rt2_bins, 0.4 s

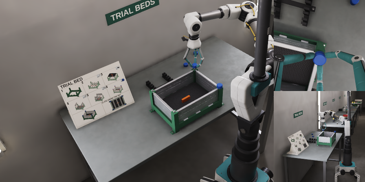R 475 -80 195, 0 0 -100, -43 -90 0, 27, tips 0 -19 197, 17 11 198, -16 11 198. Base. Camera -549 1072 1368, 63 -42 -66, -65 -75 -14

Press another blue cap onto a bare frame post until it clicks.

0 127 129 119 128 126 128 196 128 127 129 128 128 128 128 129 128 128 128 128
